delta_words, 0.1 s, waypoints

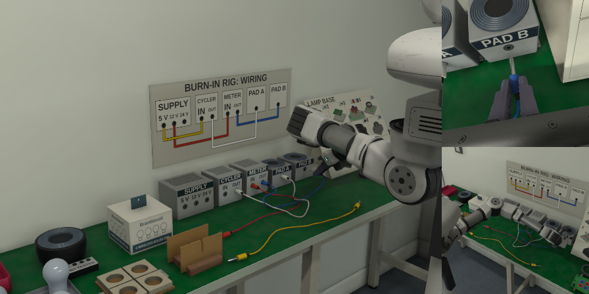R 356 588 1604, -41 75 52, 78 0 62, 12. Base. Camera 637, 0 29 96, 100 0 0

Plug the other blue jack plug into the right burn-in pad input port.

R left 9 away 10 cw 1 close 12 B501500500
